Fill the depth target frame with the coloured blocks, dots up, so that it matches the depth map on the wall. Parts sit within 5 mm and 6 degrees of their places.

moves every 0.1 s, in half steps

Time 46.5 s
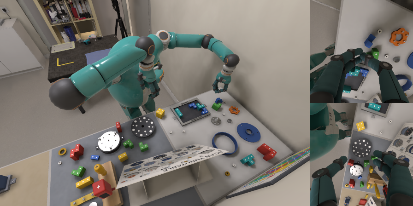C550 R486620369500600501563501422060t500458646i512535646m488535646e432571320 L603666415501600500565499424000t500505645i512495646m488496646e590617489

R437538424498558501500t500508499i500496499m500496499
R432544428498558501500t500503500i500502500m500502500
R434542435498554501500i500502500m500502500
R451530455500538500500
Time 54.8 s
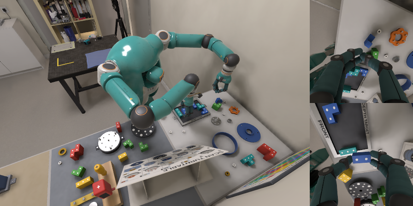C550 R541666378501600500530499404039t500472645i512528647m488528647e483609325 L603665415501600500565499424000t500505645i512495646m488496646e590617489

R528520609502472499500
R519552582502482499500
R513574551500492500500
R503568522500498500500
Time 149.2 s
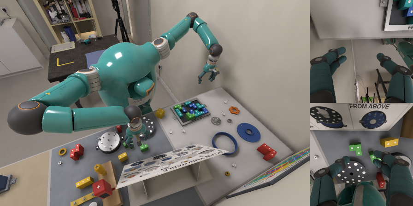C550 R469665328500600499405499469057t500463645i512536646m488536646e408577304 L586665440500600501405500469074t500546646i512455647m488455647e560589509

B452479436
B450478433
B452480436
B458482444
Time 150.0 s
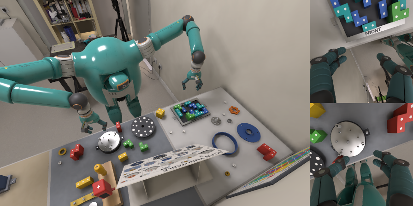C550 R416665344500600498400500494057t500463645i512536646m488536646e348577340 L559665422501600500400501494074t500546646i512455647m488455647e551589494

hold
hold
hold
hold
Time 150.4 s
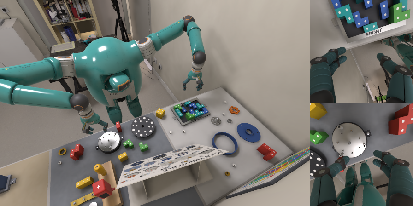C550 R417665344500600499400500494057t500463645i512536646m488536646e349577339 L559665422501600500400501494074t500546646i512455647m488455647e551589494

hold
hold
hold
hold
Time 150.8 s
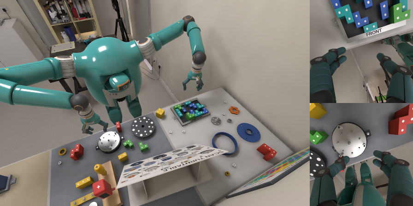C550 R417665344500600499400499494057t500463645i512536646m488536646e348577339 L559665422501600500400501494074t500546646i512455647m488455647e551589494

L480500485500498500500t500495500i500504500m500505500
L459502465500496500500
L437502443500492500500t500495500i500504500
L419502428500488500500t500495500i500505500m500505500
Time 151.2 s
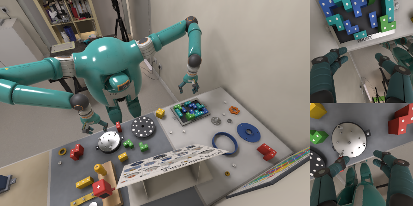C550 R417665344500600499400499494057t500463645i512536646m488536646e348577340 L549665413501600500401501490065t500542646i512459647m488460647e554588487

L408502421500486500500t500496500i500505500
L404502420500486500500i500502500m500502500
L403502418500484500500t500493499i500505499m500505499e519486374
L405502418499482503500t500498500i500502500m500502500e505484368
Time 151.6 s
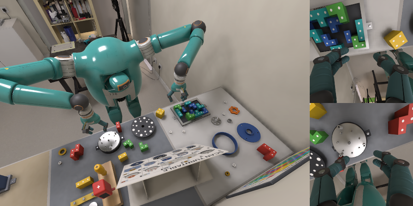C550 R417665344500600499400499494057t500463645i512536646m488536646e348577340 L529665395502600500402502479055t500536645i512463647m488464647e560585462

L408502419499480503500t500501500i500501500m500501500e492484368
L406504421500480500500t500502500
L408498419498480501500
L406500420498480501500
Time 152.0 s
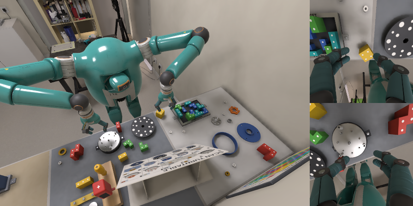C550 R417665344500600499400500494057t500463645i512536646m488536646e348577339 L509666378501600500406501465056t500537645i512464647m488464647e557583433

L406502420498480501500e448496380
L406504420500480500500e436498384
L408502419498480501500e432502396
L406504421499480503500e428508404
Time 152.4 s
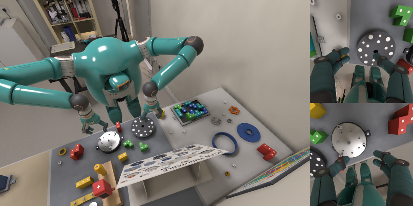C550 R417665344499600499400499494057t500463645i512536646m488536646e348577340 L489666360502600500413501451056t500537645i512464647m488464647e544583408

L406502420498482501500e420508411
L405502418500484500500e413512417
L405500418498486501500e408516427
L408506421498486501500e407520436
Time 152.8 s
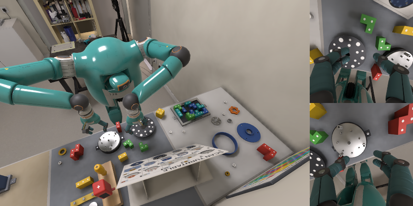C550 R417665344500600499400499494057t500463645i512536646m488536646e348577340 L468667343501600500419501441056t500537645i512464647m488464647e525586390

L417514428498488501500
L430526441498492501500
L458532463498496501500
L484530484
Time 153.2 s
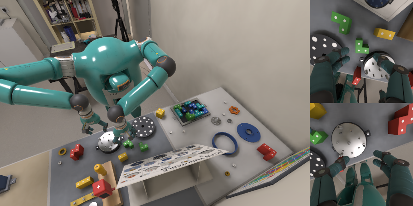C550 R417665344500600499400499494057t500463645i512536646m488536646e348577340 L456672332501600500423501437056t500537645i512464647m488464647e509592380

L499522496
L502512499
L500506500
L500502500
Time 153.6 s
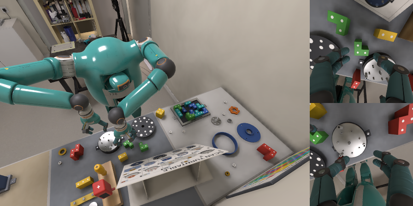C550 R417665344500600499400500494057t500463645i512536646m488536646e348577340 L455674332501600500423501437056t500537645i512464647m488464647e508594380

hold
hold
L502516499t500498500i500502500m500502500
L502532499t500494499i500505499m500505499
L500534500t500498500i500502500m500502500
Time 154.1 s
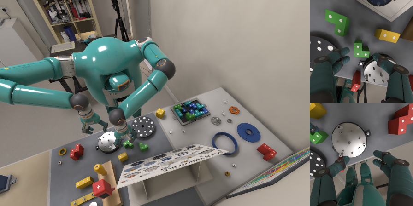C550 R417665344500600499400500494057t500463645i512536646m488536646e348577340 L456678332501600500422501437053t500536645i512465647m488465647e508596380

L499526498
L500516500t500502501m500498500
L500510500m500499500
hold
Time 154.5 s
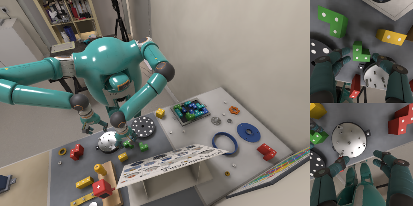C550 R417665344500600499400500494057t500463645i512536646m488536646e348577340 L456682332501600500422501437052t500535646i512466647m488466647e507598379

hold
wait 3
L500502500t500495500i500505500m500505500
L498506501
Lt500495500i500505500m500505500
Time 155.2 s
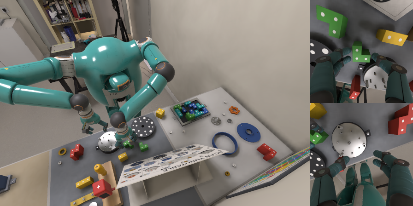C550 R417665344500600499400500494057t500463645i512536646m488536646e348577340 L456682332501600500422500437047t500533646i512469647m488468647e507599379

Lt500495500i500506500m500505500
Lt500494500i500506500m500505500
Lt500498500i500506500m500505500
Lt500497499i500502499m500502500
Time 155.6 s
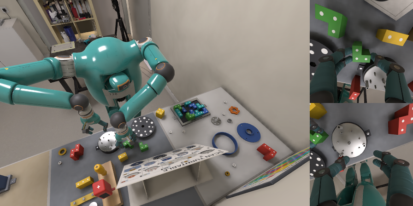C550 R417665344500600499400500494057t500463645i512536646m488536646e348577340 L455683332501600499422500437040t500530646i512473647m488472647e507599379

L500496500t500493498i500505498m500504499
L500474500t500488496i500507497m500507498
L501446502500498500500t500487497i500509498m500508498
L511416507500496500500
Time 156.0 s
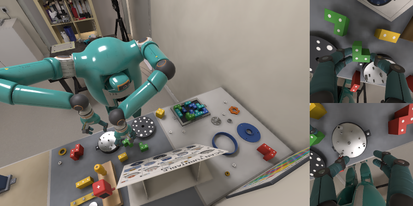C550 R417665344500600499400500494057t500463645i512536646m488536646e348577340 L456675332501600499423500436039t500528645i512473646m488472647e508595380

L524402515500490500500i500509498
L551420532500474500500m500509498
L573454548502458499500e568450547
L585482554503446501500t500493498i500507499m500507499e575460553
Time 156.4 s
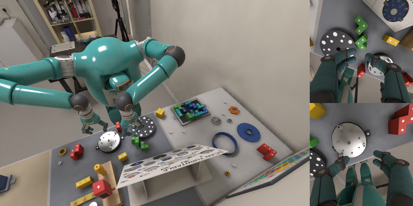C550 R417665344500600499400500494057t500463645i512536646m488536646e348577340 L468660340501600499440500420020t500517643i512481645m488480645e519584387

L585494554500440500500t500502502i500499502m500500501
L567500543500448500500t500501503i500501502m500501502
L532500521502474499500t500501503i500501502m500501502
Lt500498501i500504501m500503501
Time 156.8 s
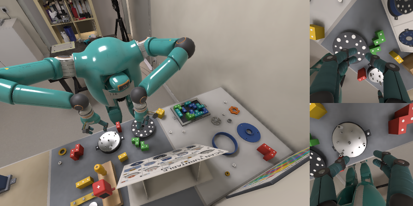C550 R417665344500600499400500494057t500463645i512536646m488536646e348577340 L479660347501600499465499406018t500518646i512482647m488482647e530579396

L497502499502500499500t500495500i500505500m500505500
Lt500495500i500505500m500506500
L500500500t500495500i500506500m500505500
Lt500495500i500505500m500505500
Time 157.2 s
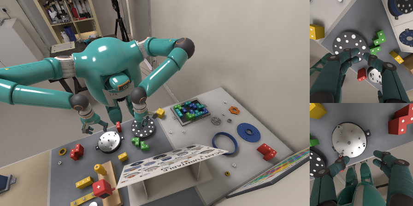C550 R417665344500600499400499494057t500463645i512536646m488536646e348577339 L479660347501600500465500406007t500512646i512488647m488488647e530579396

L500500500t500495500i500505500m500506500
Lt500495500i500506500m500506500
L497502499500492500500t500509500i500492500m500492500
L492504494500474500500t500519500i500482500m500482500
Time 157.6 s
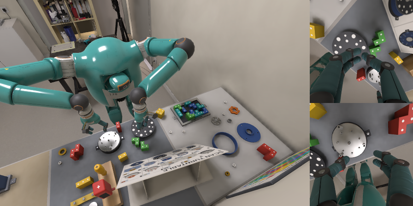C550 R417665344500600499400499494057t500463645i512536646m488536646e348577339 L478661347501600500469500405006t500512646i512489647m488489647e530579396

L484508489500450500500t500524500i500478500m500478500
L480510485500426500500t500522500i500479500m500479500
L480512484500410500500i500485500m500485500
L480512485500402500500
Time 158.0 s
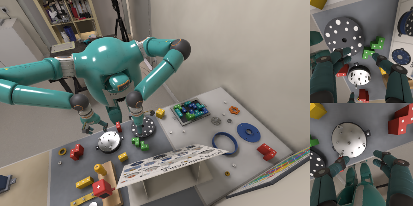C550 R417665344500600499400499494057t500463645i512536646m488536646e348577339 L474663343501600500525499403053t500536646i512466647m488466647e525579393

L481512487500400500500e466484486
L481512487500400500500
L483512487498400501500
L483516487500400500500
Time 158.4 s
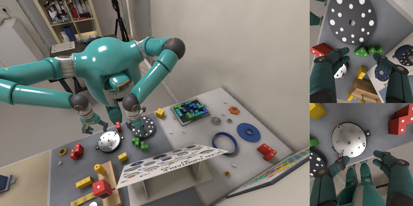C550 R417665344500600499400499494057t500463645i512536646m488536646e348577340 L470666341501600499584499446057t500538646i512464647m488464647e518576390

L483516487500404500500
L483520487500410500500
L486526490500428500500
L489530493500462500500
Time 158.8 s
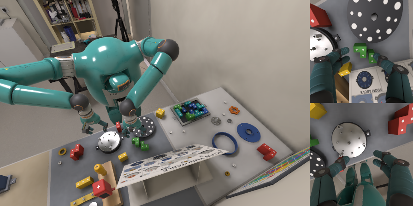C550 R417665344500600499400499494057t500463645i512536646m488536646e348577340 L467671338501600500600499501057t500538646i512464647m488464647e511576387

L495528497500488500500
L497520499
L500510500
hold
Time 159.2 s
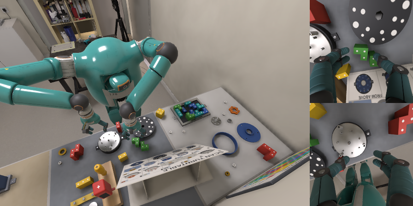C550 R417665344500600499400499494057t500463645i512536646m488536646e348577339 L466674338501600499600499503057t500538646i512464647m488464647e510578385

hold
L499518498t500499500i500501500m500501500
L497534497t500496499i500503499m500503499
L497536499t500499500i500501500m500501500
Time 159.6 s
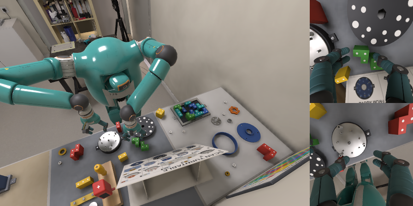C550 R417665344500600499400499494057t500463645i512536646m488536646e348577339 L466679338501600500600499503054t500536645i512465647m488465647e509580384

L499524498t500496499i500503499m500503499
L500516500t500500501i500501500m500501500
L500510500t500500501i500501500m500501500
Lt500501500i500499500m500499500
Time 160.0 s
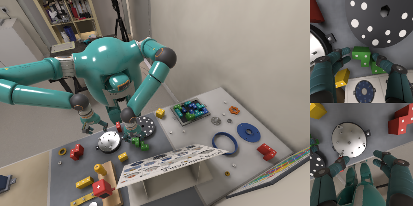C550 R417665344500600499400500494057t500463645i512536646m488536646e348577340 L466682337501600499600499503052t500535646i512466646m488466646e508583383

hold
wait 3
L500502500t500495500i500505500m500505500
L500504500
hold
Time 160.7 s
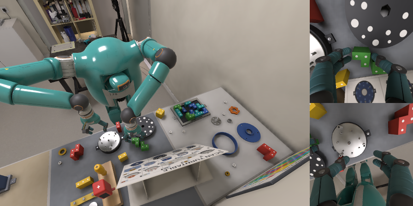C550 R417665344500600499400500494057t500463645i512536646m488536646e348577339 L466682337501600499600499503046t500532645i512469646m488469646e508583383

Lt500495500i500505500m500505500
Lt500495500i500505500m500505500
Lt500495500m500505500
Lt500498500i500501500m500501500
L500496500t500494498i500504499m500504499
L500474500t500490497i500507498m500507498
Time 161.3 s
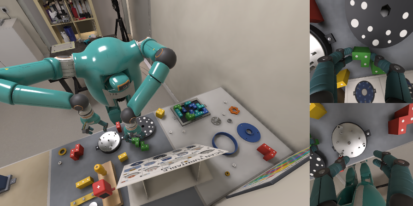C550 R417665344500600499400500494057t500463645i512536646m488536646e348577339 L466682337501600499600499503040t500529646i512471647m488471647e508583383

L500446500t500489497i500508498m500508498
L510416505500504500500t500489497i500509498m500509498
L524402515500510500500
L551422532500528500500
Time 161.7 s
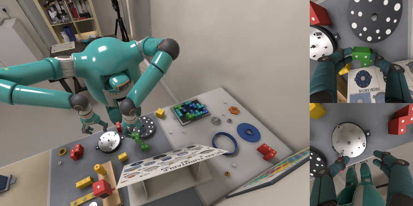C550 R417665344500600499400500494057t500463645i512536646m488536646e348577340 L468666339501600499600499499039t500528645i512472646m488472646e512573388

L573456548500546500500
L583484553502558499500
L582494551500564500500
L580500549500568500500e570502559
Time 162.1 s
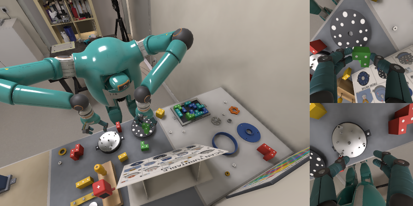C550 R417665344500600499400500494057t500463645i512536646m488536646e348577339 L485660349501600499592499460039t500528645i512472646m488472646e529570401

L577500548501570497500
L575500547501572497500
L574500545502574499500
L571500544500576500500
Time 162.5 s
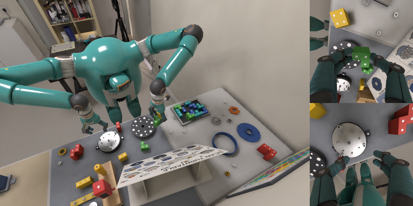C550 R417665344500600499400500494057t500463645i512536646m488536646e348577340 L501660359501600499559498419039t500528645i512472646m488472646e543572414

L570500544500576500500
L570500544499576498500e540510569
L571500544501576497500
L571500542502576499500
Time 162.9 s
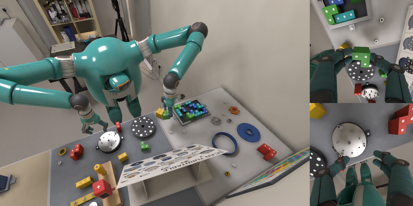C550 R417665344500600499400500494057t500463645i512536646m488536646e348577340 L517660369501600499507499400039t500528645i512472646m488472646e552575430

L571502544502576499500
L572500546500576500500
L572498546500574500500
L575500547500572500500
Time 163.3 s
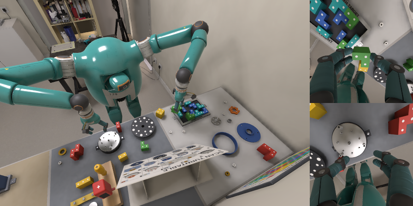C550 R417665344500600499400500494057t500463645i512536646m488536646e348577340 L532660379500600499453500412039t500528645i512472646m488472646e558580446

L579500548499570498500
L582502551499566498500
L582504551500560500500
L576522546502550499500
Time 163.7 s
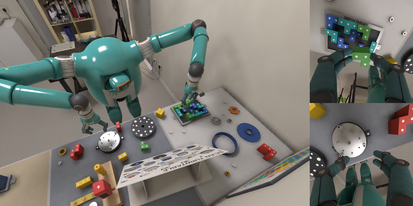C550 R417665344500600499400500494057t500463645i512536646m488536646e348577340 L549661390500600499417500443039t500528645i512472646m488472646e560584462

L563540538502538499500
L537544523500522500500
L513536508e499500503
L503524501
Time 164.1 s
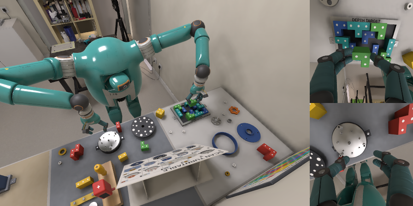C550 R417665344500600499400499494057t500463645i512536646m488536646e348577339 L558669395500600500409500459039t500528645i512472646m488472646e560586466

L499512498
L500506500
hold
hold
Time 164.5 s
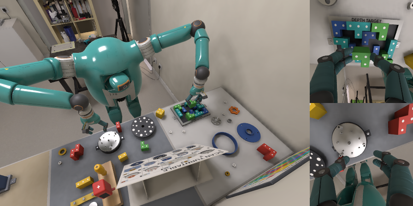C550 R417665344500600499400500494057t500463645i512536646m488536646e348577339 L558671395500600500409500459039t500528645i512472646m488472646e560586465

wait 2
L497504499502500499500
L496510499
L496512499502502499500
L498510501
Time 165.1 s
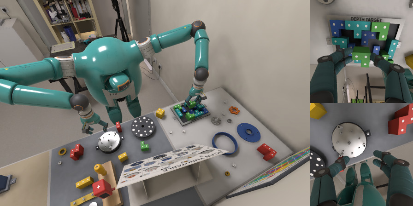C550 R417665344500600499400499494057t500463645i512536646m488536646e348577339 L558673395500600501408501460039t500528645i512472646m488472646e560586464

L500516500
L500522500500502500500
L500518500
L500512500
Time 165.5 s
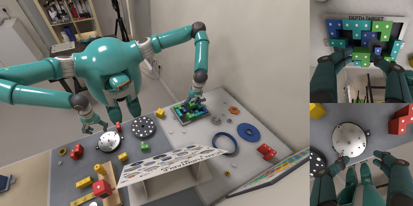C550 R417665344500600499400499494057t500463645i512536646m488536646e348577339 L558677395500600501408501461039t500528645i512472646m488472646e561587462

hold
hold
hold
L503512501500498500500
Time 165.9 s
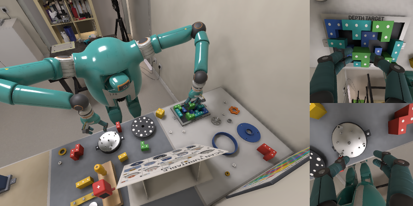C550 R417665344500600499400500494057t500463645i512536646m488536646e348577339 L558677395501600501408501461039t500528645i512472646m488472646e561587462

L503524501500496500500
L503522501
L500512500
hold
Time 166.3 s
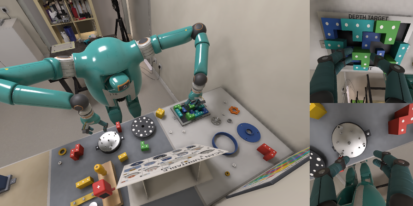C550 R417665344500600499400499494057t500463645i512536646m488536646e348577339 L558681395501600501409501459039t500528645i512472646m488472646e561588461

hold
R480502485 L501502502t500492498i500507499m500507499
R456504468 L500504500t500497500i500502500m500502500
R430506447 L500502500t500501500i500499500m500499500
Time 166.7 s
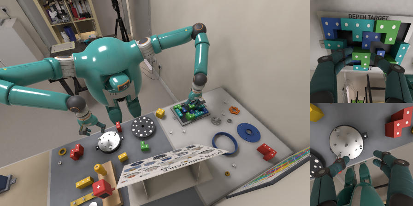C550 R413665340500600499400500494057t500463645i512536646m488536646e343578341 L558681395501600501409501459039t500528645i512472646m488472647e561588461

R411508435 L500496500t500502500i500498500m500498500
R406508432 L498476501t500503500i500497500m500497500
R412506437e439512539 L491450497t500504500i500496500m500496500
R429504450e459506530 L460434488t500507500i500493500m500494500
